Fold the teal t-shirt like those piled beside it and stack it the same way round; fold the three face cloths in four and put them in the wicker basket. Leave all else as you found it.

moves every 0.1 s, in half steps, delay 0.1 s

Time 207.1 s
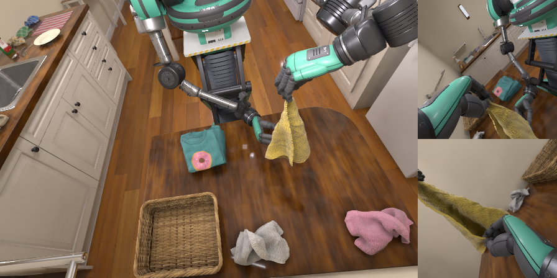C555 R537660350591488461460501408000t514550620i520557626m503554624r487550622l473552609e435633420 L534600343480598505595520478000t512449620i521446625m504443627r487451622l472450610e579593405

hold
hold
hold
hold
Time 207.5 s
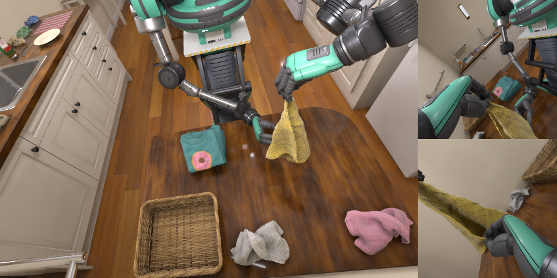C555 R537660350591488461460501408000t514550620i520557626m503554624r487550622l473552609e435633420 L534600343480598505595520478000t512449620i521446625m504443627r487451622l472450610e579593405

hold
hold
hold
hold
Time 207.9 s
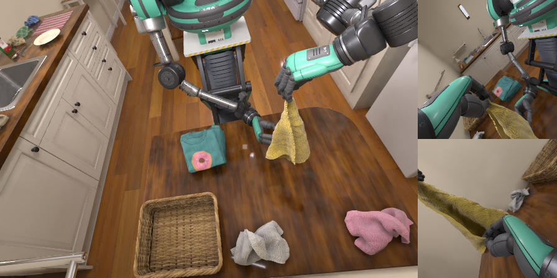C555 R537660350591488461460501408000t514550620i520557626m503554624r487550622l473552609e435633420 L534600343480598505595520478000t512449620i521446625m504443627r487451622l472450610e579593405

hold
hold
hold
hold
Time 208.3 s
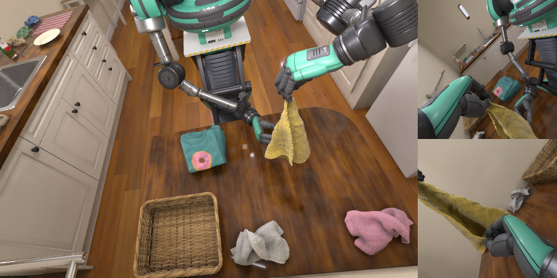C555 R537660350591488461460501408000t514550620i520557626m503554624r487550622l473552609e435633420 L534600343480598505595520478000t512449620i521446625m504443627r487451622l472450610e579593405

hold
hold
hold
hold
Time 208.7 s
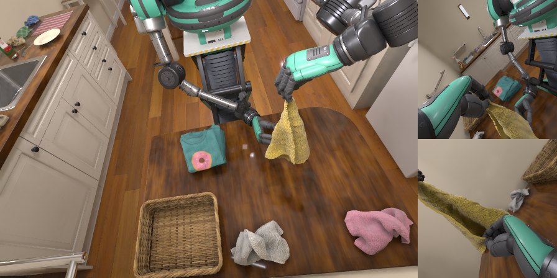C555 R537660350591488461460501408000t514550620i520557626m503554624r487550622l473552609e435633420 L534600343480598505595520478000t512449620i521446625m504443627r487451622l472450610e579593405

hold
hold
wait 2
R494498499499494504500 L502500502500498502500e511494506
R490498500499488506500 L505500503502494502500e518492511
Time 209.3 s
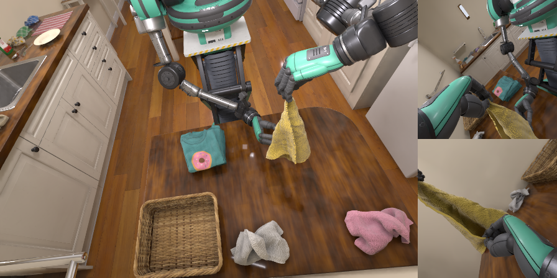C555 R537660350591489461461501408000t514550620i520557626m503554624r487550622l473552609e435633420 L534600343480598505595521478000t512449620i521446625m504443627r487451622l472450610e579593405

R484496501502484508500 L505498505504490501500e519494513
R484496501502482510500 L505498505504490501500
R482496501500480512500 L507498505505490503500
R482496501500480512500 L507500505505488503500
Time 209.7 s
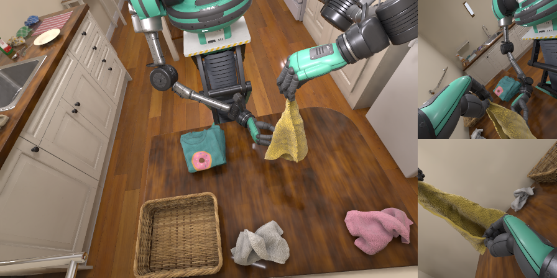C555 R534660351596495472472499404000t514550620i520557626m503554624r487550622l473552609e427632418 L535600344479597506596522485000t512449620i521446625m504443627r487451622l472450610e583592407

R480492500501478514500 L509500504505486503500
R478492500499478515500 L509500506507486503500
R478492500499476515500 L509500506507484503500
R478490500499476516500e453468468 L509498506507484503500
